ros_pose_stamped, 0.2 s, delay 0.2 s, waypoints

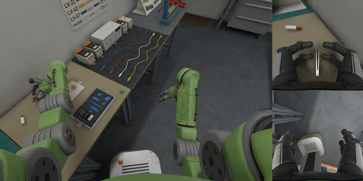R 430 -267 -3, 9 2 -100, -25 -97 -4, 126, tips 18 -74 147, 18 74 147, -18 74 147, -18 -74 147. L 521 571 20, -39 74 -55, 89 46 0, 22, tips 18 19 130, 18 -19 131, -18 -19 131, -18 19 131. Base. Camera 103 -6 660, 54 -6 -84, -10 -99 0
right_pose: {position: {x: 0.4305, y: -0.2667, z: -0.0027}, orientation: {x: -0.991, y: 0.126, z: -0.042, w: 0.015}}
right_gripper: {position: 0.1261}
right_thumb: {thumb_x: 0.0184, thumb_y: -0.0738, thumb_z: 0.1467}
right_index: {index_x: 0.0184, index_y: 0.0736, index_z: 0.1467}
right_middle: {middle_x: -0.0184, middle_y: 0.0736, middle_z: 0.1467}
right_ring: {ring_x: -0.0184, ring_y: -0.0736, ring_z: 0.1467}
left_pose: {position: {x: 0.5211, y: 0.5711, z: 0.0197}, orientation: {x: -0.458, y: -0.752, z: -0.244, w: 0.406}}
left_gripper: {position: 0.0218}
left_thumb: {thumb_x: 0.0184, thumb_y: 0.0190, thumb_z: 0.1303}
left_index: {index_x: 0.0184, index_y: -0.0188, index_z: 0.1308}
left_middle: {middle_x: -0.0184, middle_y: -0.0190, middle_z: 0.1308}
left_ring: {ring_x: -0.0184, ring_y: 0.0189, ring_z: 0.1309}
base: {forward: 0.0000, left: 0.0000, turn_left: 0.000}

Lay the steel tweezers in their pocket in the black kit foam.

right_pose: {position: {x: 0.4303, y: -0.2673, z: -0.0029}, orientation: {x: -0.991, y: 0.126, z: -0.042, w: 0.015}}
left_pose: {position: {x: 0.5212, y: 0.5697, z: 0.0182}, orientation: {x: -0.458, y: -0.752, z: -0.244, w: 0.405}}
left_gripper: {position: 0.0220}
left_thumb: {thumb_x: 0.0184, thumb_y: 0.0193, thumb_z: 0.1303}
left_index: {index_x: 0.0184, index_y: -0.0194, index_z: 0.1307}
left_middle: {middle_x: -0.0184, middle_y: -0.0186, middle_z: 0.1310}
left_ring: {ring_x: -0.0184, ring_y: 0.0185, ring_z: 0.1310}
base: {forward: -0.0001, left: 0.0003, turn_left: -0.001}
